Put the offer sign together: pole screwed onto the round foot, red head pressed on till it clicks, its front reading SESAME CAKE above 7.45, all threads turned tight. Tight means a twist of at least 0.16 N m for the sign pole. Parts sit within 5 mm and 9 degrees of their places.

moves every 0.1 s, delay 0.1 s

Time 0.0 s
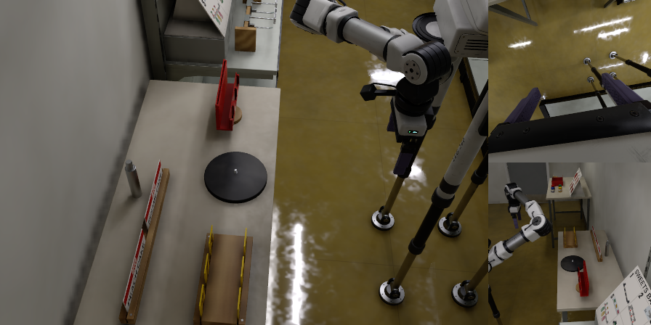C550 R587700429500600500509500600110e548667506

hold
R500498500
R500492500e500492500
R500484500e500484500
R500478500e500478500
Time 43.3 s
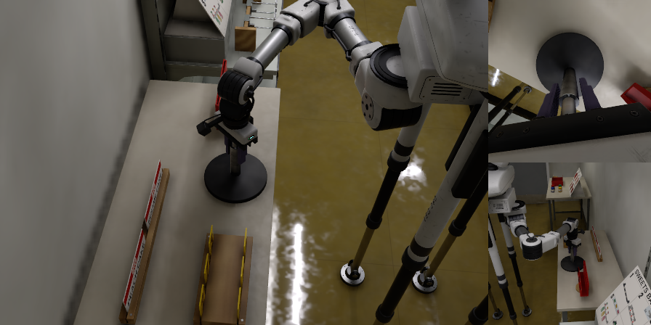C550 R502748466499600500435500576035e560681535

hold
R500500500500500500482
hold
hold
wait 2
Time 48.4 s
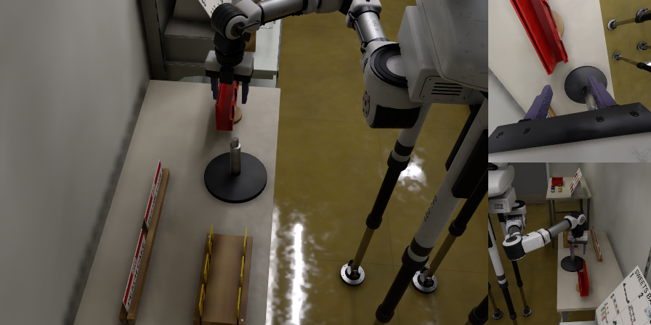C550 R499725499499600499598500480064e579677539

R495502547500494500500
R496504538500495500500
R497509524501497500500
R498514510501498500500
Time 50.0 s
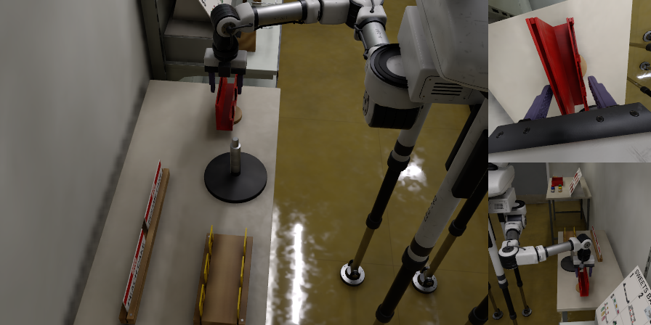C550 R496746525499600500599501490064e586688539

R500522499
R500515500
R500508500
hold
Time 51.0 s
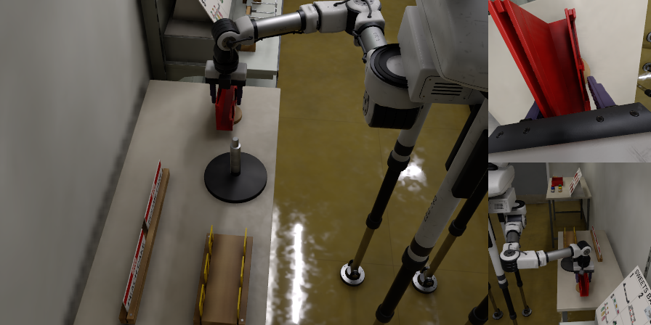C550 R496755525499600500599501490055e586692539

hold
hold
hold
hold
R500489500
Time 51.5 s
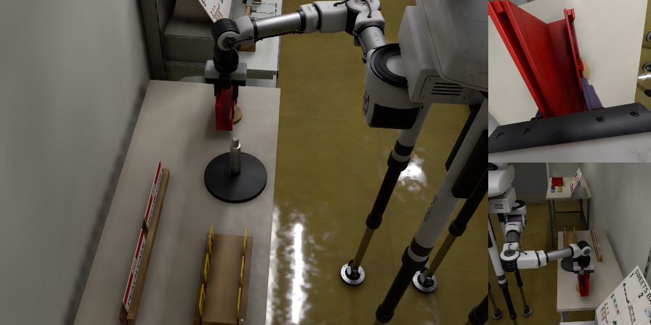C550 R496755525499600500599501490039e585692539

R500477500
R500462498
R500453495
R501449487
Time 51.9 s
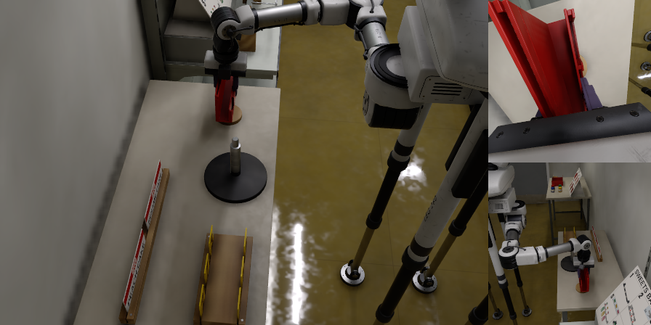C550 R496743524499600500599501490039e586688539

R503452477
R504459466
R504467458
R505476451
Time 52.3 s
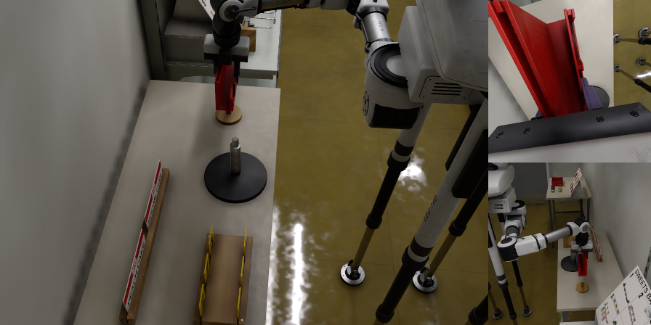C550 R497724513499600500599501490039e584677539

R506483447
R506487446499500499500
R505488446
R505489446
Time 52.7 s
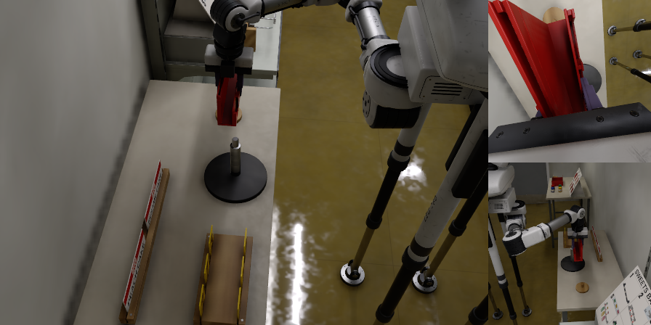C550 R499717491499600500599501490039e577671538

R505489447
R505491455
R504495464
R502504478
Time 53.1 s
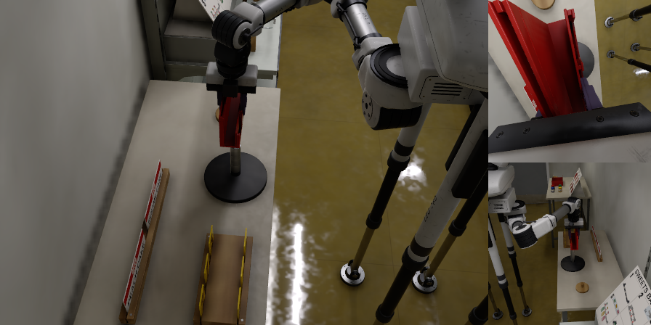C550 R500713470499600500599501490039e565665534

R501511489
R500509496
R500503499500501500500
hold
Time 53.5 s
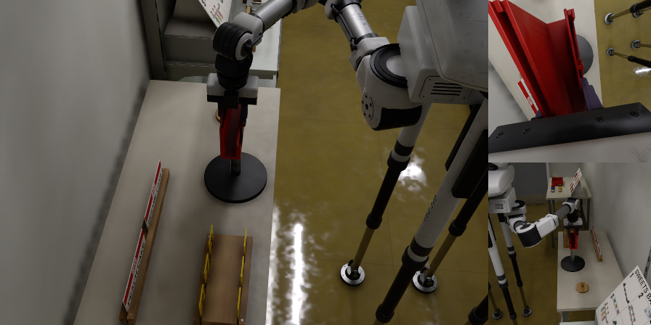C550 R501716465499600499599501489039e561665533

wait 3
R500500501
hold
hold
R500499500
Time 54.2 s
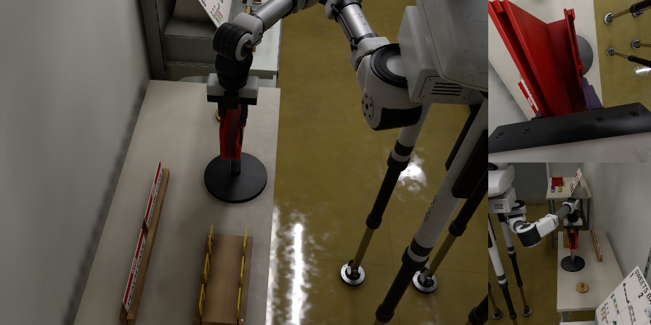C550 R501716466499600500599501489039e561665533

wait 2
R500504500e499498501
R500509499500499499500
R500510498
R500510499
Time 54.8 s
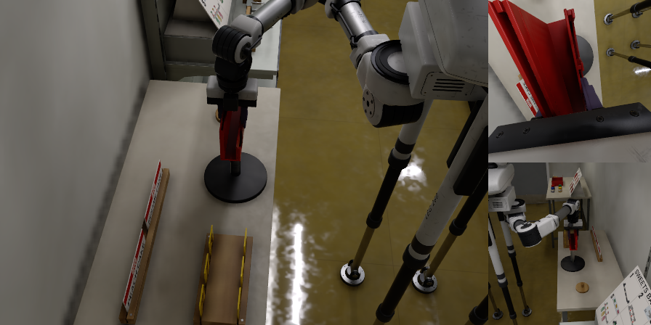C550 R501719466500600500599500489039e560664533

R500509500
R500510500
R500512500
R500513500
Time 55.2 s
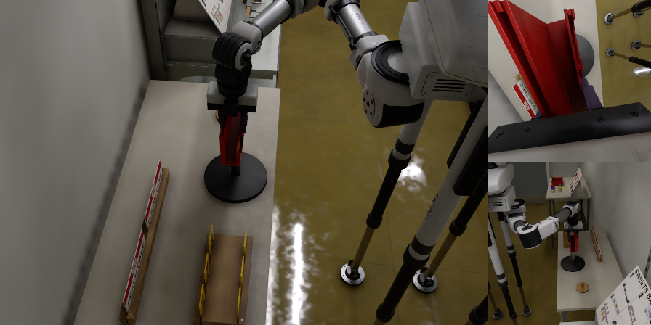C550 R501723465500600500599500490039e560666534

R500514500
R500516500
R500512500
hold
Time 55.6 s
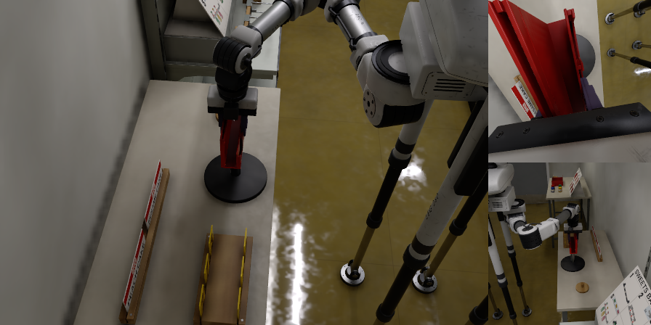C550 R501725465500600500599500490039e559668534

R499508500
R500505500
R500501500
R500499500
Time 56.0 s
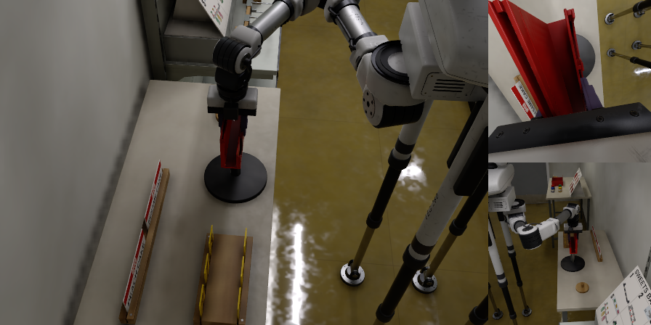C550 R501725465500600500599500490039e560668534

R500498500
hold
hold
R500497500
R500496500
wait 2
R500496500500500500518
hold
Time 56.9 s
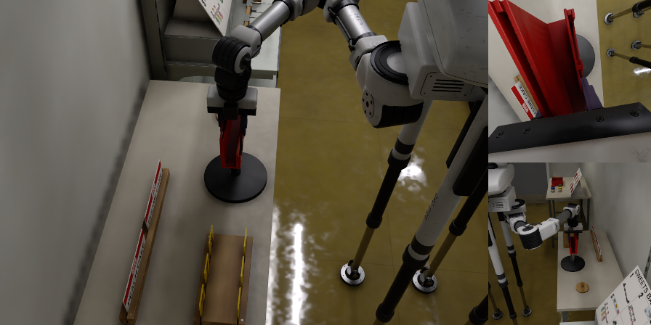C550 R501725465500600500599500490039e560667534

hold
hold
hold
hold
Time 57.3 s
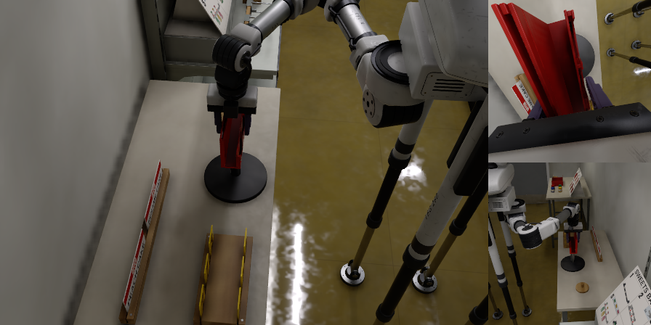C550 R501723465500600500599500490057e560667534

R500495500
R500484500
R500470500
R500458500
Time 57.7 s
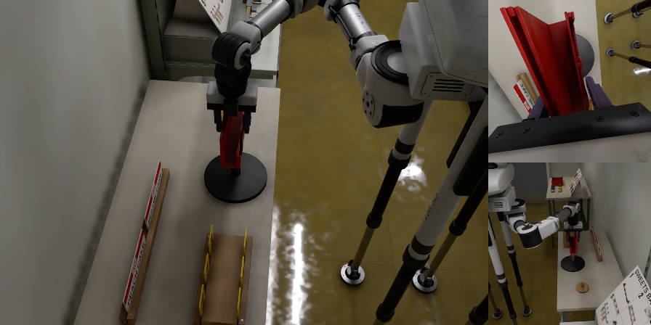C550 R501721465500600500599500490057e560666533

R500455499
R499459497
R497473488
R496491477
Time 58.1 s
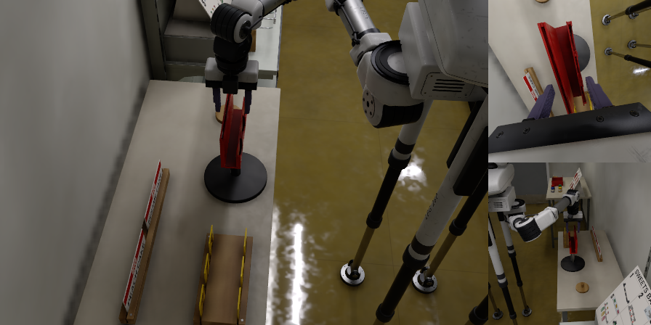C550 R501703465500600499599500490057e560657531

R494505464
R492513455
R491517449
R492518447
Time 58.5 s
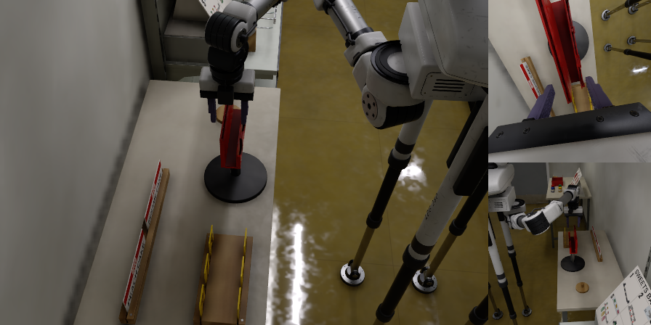C550 R498703451500600500599499490057e548653525

R492518447
R491518447e453508464
R491518447e453517463
R491518447e457515459
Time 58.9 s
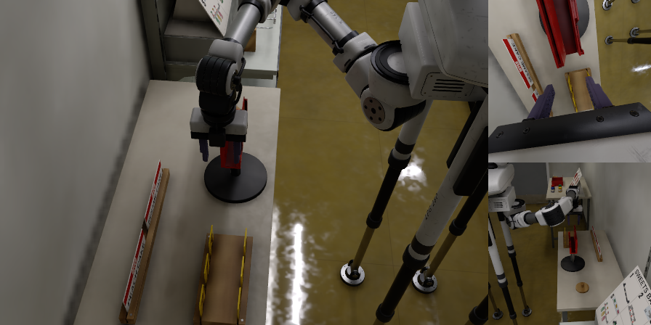C550 R494710428501600500599499490057e529653512

R491518447500500501500e462509456
R492519447e467505453
R492523450e471509455
R492530454e475514458
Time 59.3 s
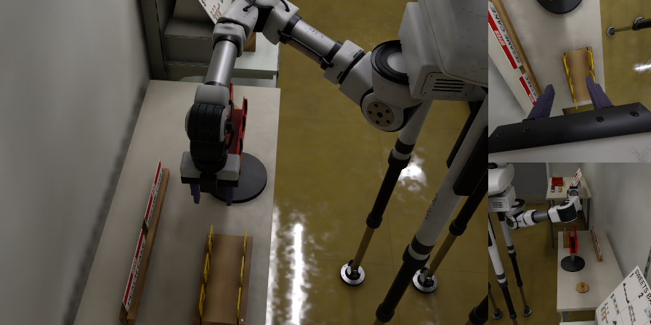C550 R490718406500600500599500490057e512657493

R494538463
R495545474
R497542485
R499533494
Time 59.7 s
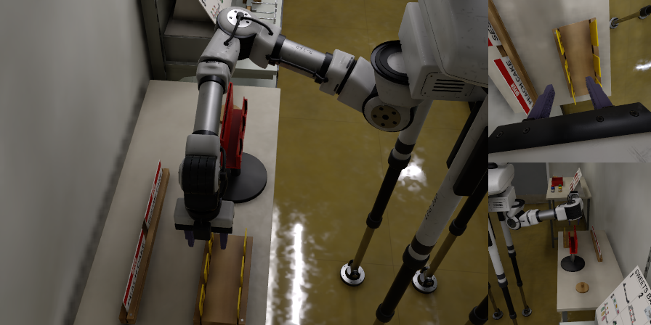C550 R487734390500600500599500490057e502664478

R500521499
hold
R500502500
hold
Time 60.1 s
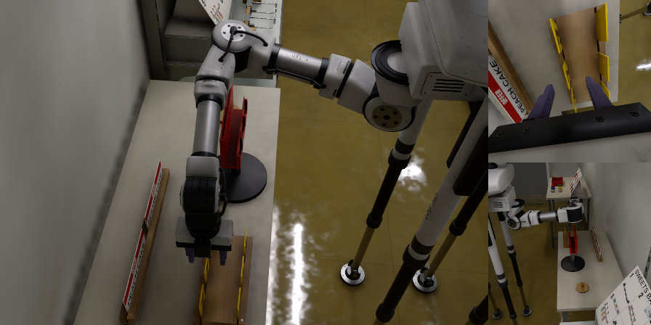C550 R486743388500600500599500490057e501669476

hold
R498507503500500500464
R496515504500500501500
R496520503
R499520501
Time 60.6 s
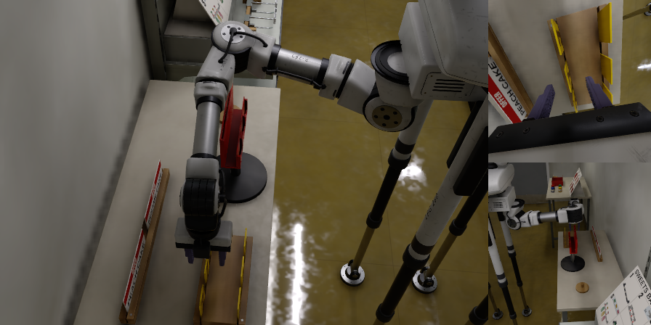C550 R486746389499600500599501490057e501671476

R500517500
R500514500
R500508500
hold
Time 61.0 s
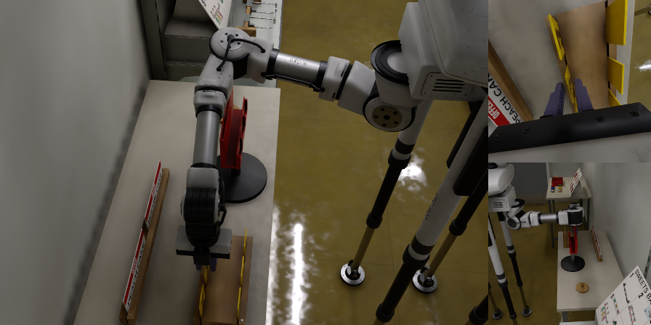C550 R485754389499600500599501490021e500674476

R500500500
hold
R500500500500500500480
hold
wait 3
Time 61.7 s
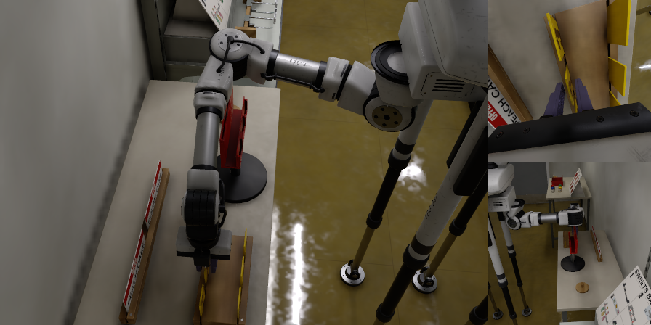C550 R485755389499600500599501490021e500675476

hold
hold
hold
R500490500
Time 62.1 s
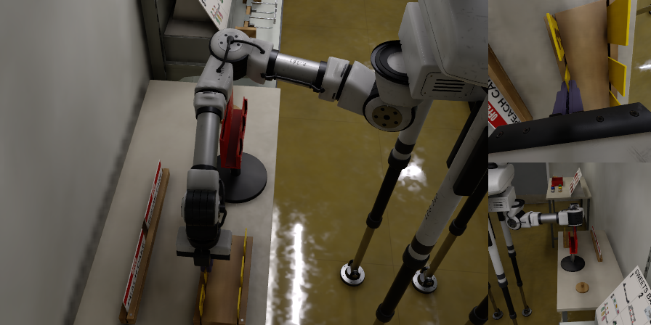C550 R485755389499600500599501490002e500675476

R500477501
R500463502
R501455505
R503451510
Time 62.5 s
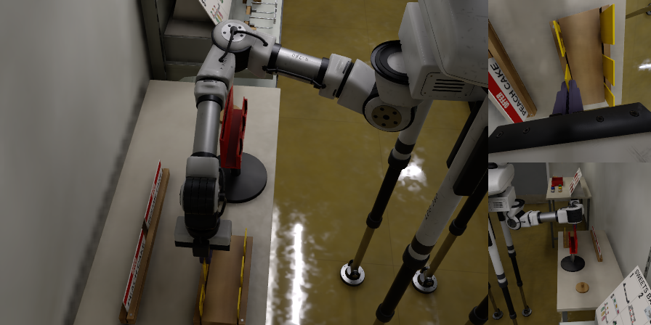C550 R485743390498600500599502490002e501670477

R505450517
R508453525
R510457531
R511463537
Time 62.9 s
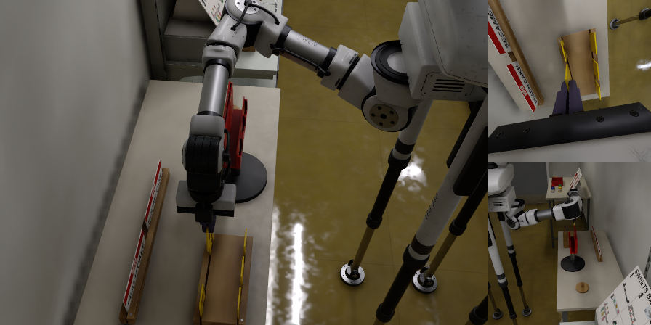C550 R488723398498600499599502490002e507659485

R512467541
R513470544
R514471545
R514472545e533498537
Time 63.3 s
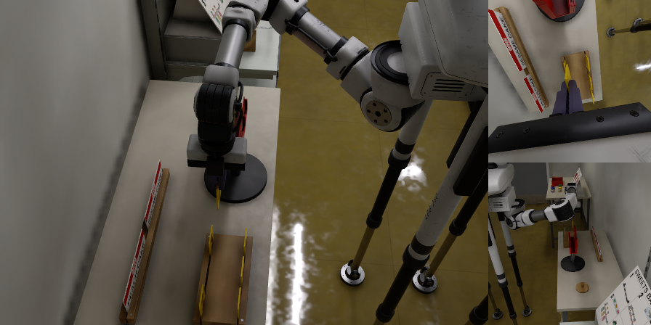C550 R494708415498600499599502490002e518652500

R514474546
R515479548
R515485548
R513493544
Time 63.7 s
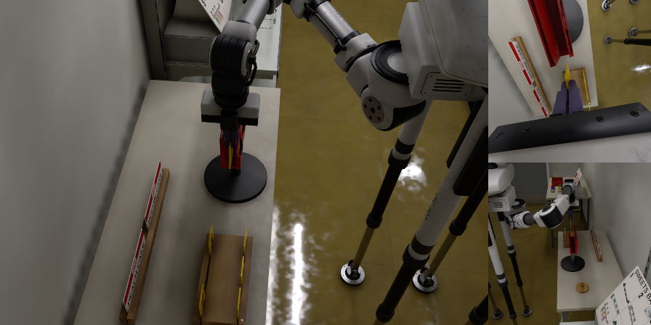C550 R501698435498600499599502490002e534652516

R511501536
R507510523
R503515511
R501511503
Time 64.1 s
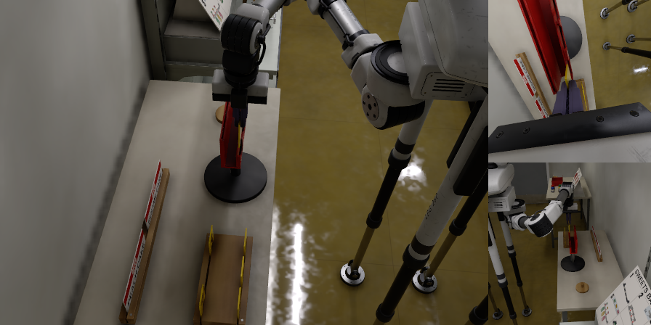C550 R505700448499600500599501490002e547657526

hold
R500500500
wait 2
R499502500
R499505499500500499500
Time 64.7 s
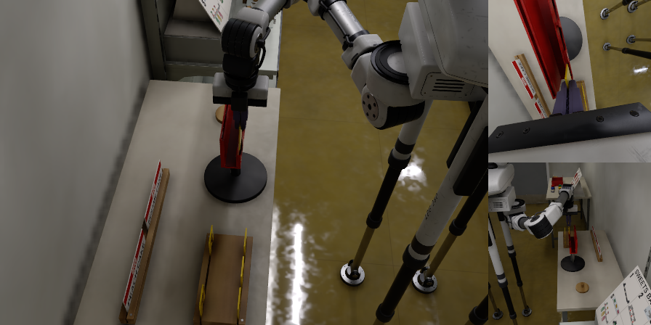C550 R505701448499600500599501490002e548658527

R499507499
R499506500
R499504500
R498504500
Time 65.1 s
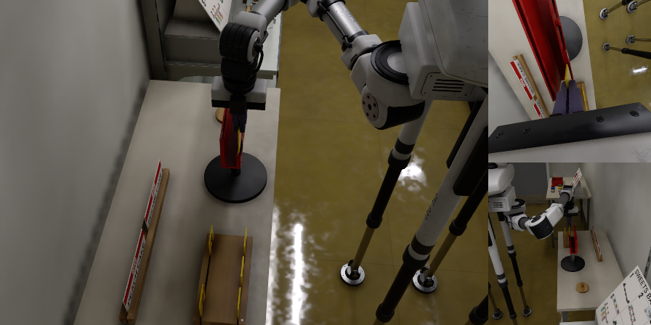C550 R504704448500600500599500490002e547659527

R498506500
R499508500
R501511500
R501513500
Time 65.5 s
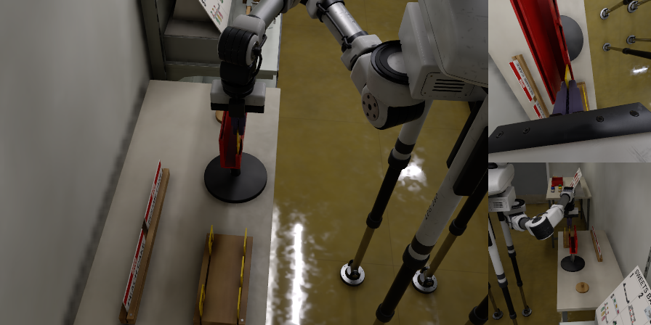C550 R504706448500600500599500490002e547660527

R500515500
R500515500
R500513500
R500509500
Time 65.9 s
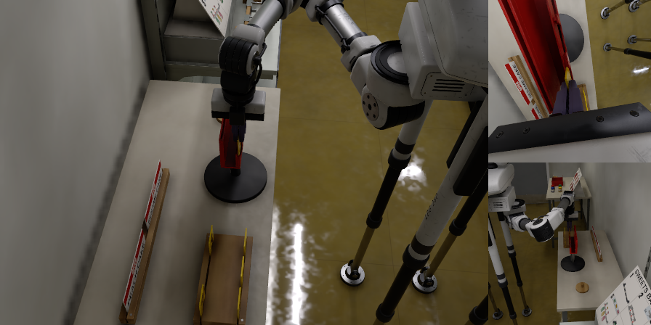C550 R504712448500600500599500490002e546663527

hold
R500501500
hold
hold
R500500500500500500518
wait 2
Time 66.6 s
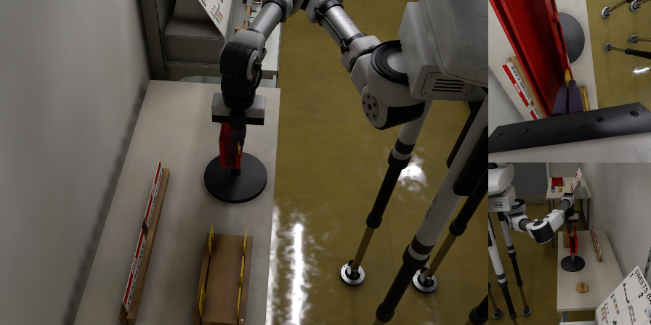C550 R504715448500600500599500490002e546664528

hold
hold
hold
R500495500
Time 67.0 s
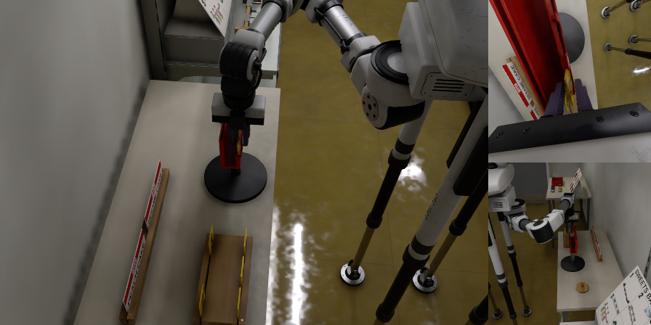C550 R504715448500600500599500490020e546664528

R500486500
R500476499
R500468496
R501471489
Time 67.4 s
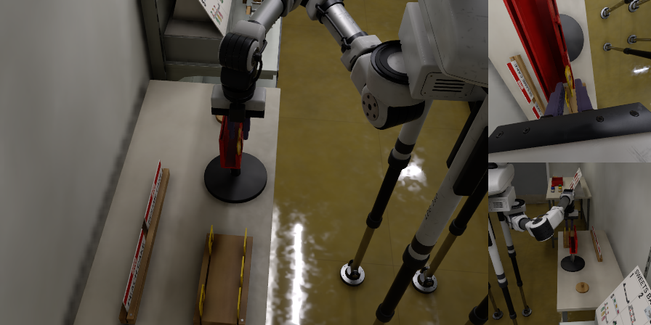C550 R504707448500600500599500490020e546662527

R502484480
R503501471
R503515464
R503524459
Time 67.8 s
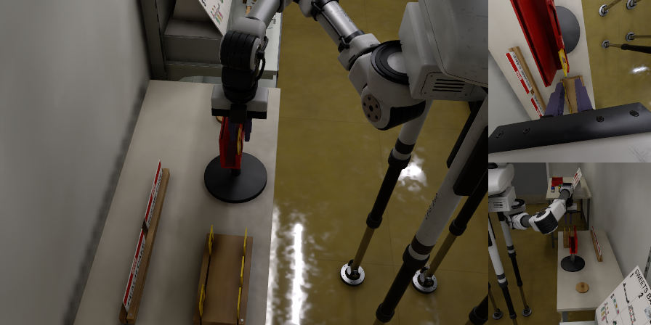C550 R505703438500600500599500490020e541656522

R504528457
R504530457
R504532459
R503535462
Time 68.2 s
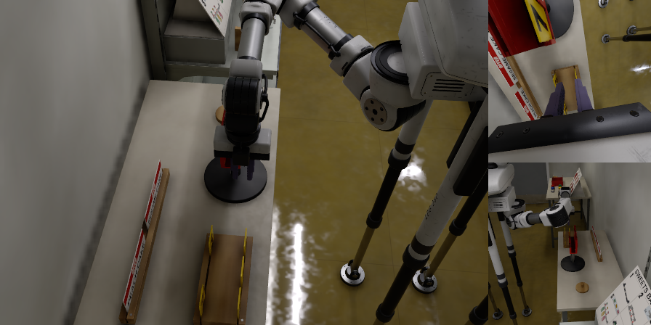C550 R506715420500600500599500490020e526655510

R503540468500499500500
R503543475
R502544483499500500500
R501539491
